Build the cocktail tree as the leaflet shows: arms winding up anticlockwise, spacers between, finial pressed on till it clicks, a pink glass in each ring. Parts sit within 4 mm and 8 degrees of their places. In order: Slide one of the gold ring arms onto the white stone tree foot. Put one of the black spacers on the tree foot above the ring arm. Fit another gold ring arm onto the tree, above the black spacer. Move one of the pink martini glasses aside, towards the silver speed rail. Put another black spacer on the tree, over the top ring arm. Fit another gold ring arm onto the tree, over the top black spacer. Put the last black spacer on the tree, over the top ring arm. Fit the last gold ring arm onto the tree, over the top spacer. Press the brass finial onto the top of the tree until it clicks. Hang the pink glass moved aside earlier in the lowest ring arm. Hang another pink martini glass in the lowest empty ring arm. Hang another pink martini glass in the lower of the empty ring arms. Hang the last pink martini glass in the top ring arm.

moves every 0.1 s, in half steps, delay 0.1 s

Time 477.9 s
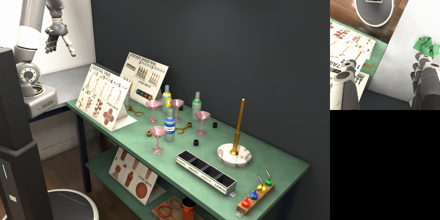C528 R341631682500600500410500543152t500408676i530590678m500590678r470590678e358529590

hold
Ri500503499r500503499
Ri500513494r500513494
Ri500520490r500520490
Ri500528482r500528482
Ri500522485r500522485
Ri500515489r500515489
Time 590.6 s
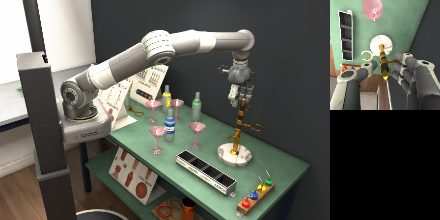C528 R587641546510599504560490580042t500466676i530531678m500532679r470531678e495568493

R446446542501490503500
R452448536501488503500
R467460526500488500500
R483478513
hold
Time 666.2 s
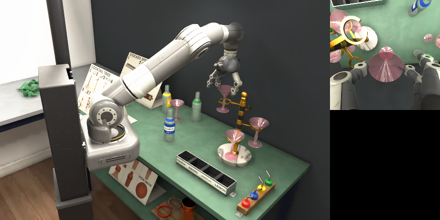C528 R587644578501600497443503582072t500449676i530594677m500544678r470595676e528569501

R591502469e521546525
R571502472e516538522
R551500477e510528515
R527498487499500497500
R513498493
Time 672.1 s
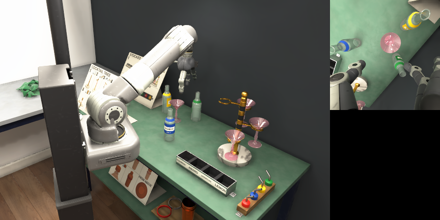C528 R530660625499600496535504594106t500434676i530624657m500564678r470625657e514573532

R473564522502510501500
R487554507
R495530502
hold
hold
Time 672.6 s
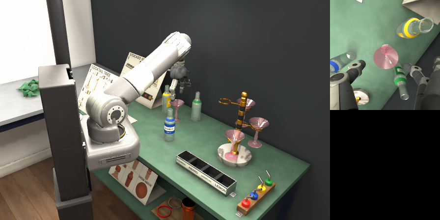C528 R522675631499600496543504590106t500434676i530624657m500564678r470625657e513580538

R501498498
R501502498
R501520498
R499542497502502501500
R498552499
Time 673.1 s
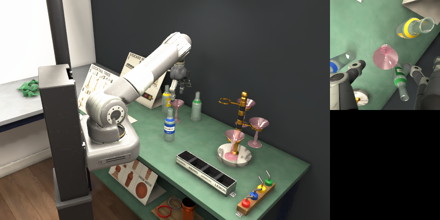C528 R522677630499600497543503590106t500434676i530624657m500564678r470625657e513581538

R498552499t500504500m500496500e514530503
R498542499t500512500m500488500
R501534498m500488500
R501518498t500509500m500488500
Rt500506500m500490500
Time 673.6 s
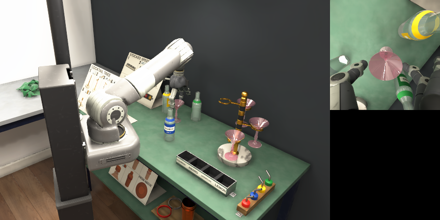C528 R522690630499600497543503590086t500443676i530624657m500553678r470625657e516588539

Rt500504500m500495500
Rt500505500m500496500
hold
Rt500505500
Rt500502500i500499501m500495500
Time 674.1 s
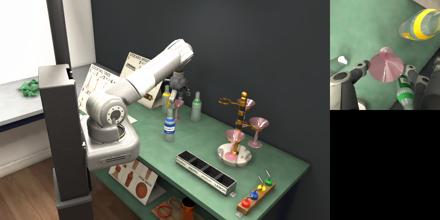C528 R522690630499600497543503590075t500449676i530624657m500547678r470625657e516587539

Rt500505500i500495505m500490499r500496503
R500496500t500507499i500493506m500485498r500492507
R500476500i500493506m500487498
R501452498t500510499i500492506m500486498r500492506
R502432496i500492506r500492506
R504422493i500492506r500492506
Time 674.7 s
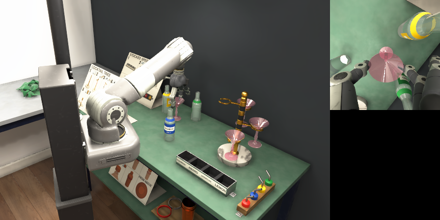C528 R522685630499600497543503590071t500450676i530617664m500544678r470617664e515584538

R513420480i500492505r500492505
R524422463i500492505r500493504e505456460
R539432443e516456443
R550444427i500493504r500495503
R552450421r500493504
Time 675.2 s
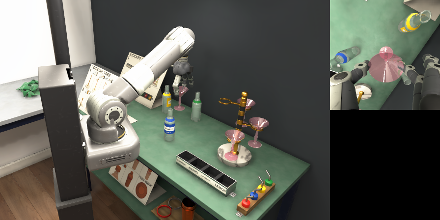C528 R529663620499600498543502590071t500450676i530605672m500544678r470605671e517569524

R552454419
R552456419i500497501
R553456420e506468433
R553456420i500497501r500499500e505472435
R553456420i500496501r500499500
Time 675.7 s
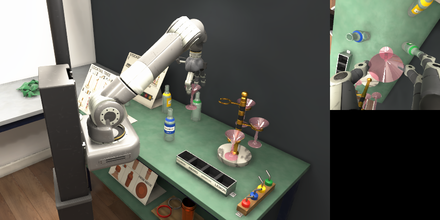C528 R544650597499600498543502590071t500450676i530598675m500544678r470599675e518558504

R553454420
R553456420i500498501r500497501
R553456420
R552456419e491480448
R542462416499498502500
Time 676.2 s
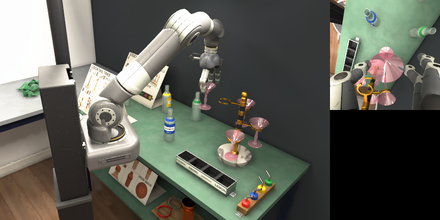C528 R558639577499600498543502590071t500450676i530595676m500544678r470596676e516551491

R530474416
R515486429
R505494448
R501498471
R502500488
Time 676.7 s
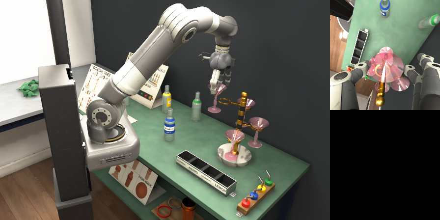C528 R564633557498600498542502591071t500450676i530595676m500544678r470595676e511545478

R502500496
hold
hold
R510502494498500499500
R523506487
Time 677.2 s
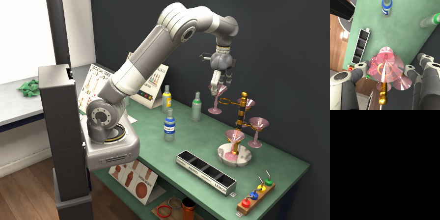C528 R566633554498600497542503591071t500450676i530595676m500544678r470595676e511545477

R534506482
R537506481
R531514484e518516491
R519526490
R510530494
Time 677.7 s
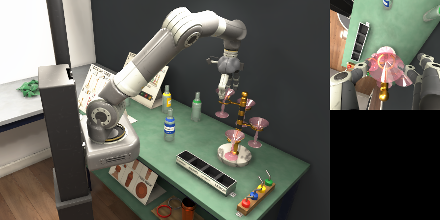C528 R573636551498600497542503591071t500450676i530595676m500544678r470595676e514548476

R503528499t500506500m500490499
R499516502t500502500m500496500
Rt500499500m500501500
Rt500496500m500503500
Rt500495500m500504500
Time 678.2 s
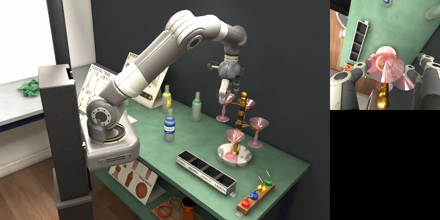C528 R574641550498600497542503591072t500450676i530595676m500545678r470595676e516550476

Rt500494500m500505500
Rt500488500i500515492m500514500r500514492
Rt500486500i500520489m500517500r500517491
Rt500489500i500520488r500517490
Ri500516489m500507500r500515490
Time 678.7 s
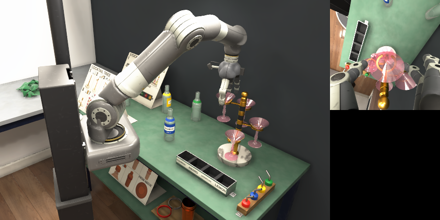C528 R574641550498600497542503591102t500436676i530612667m500562678r470610668e516550476

Ri500511491r500513490
Ri500508493r500510492
Rr500506495
hold
hold
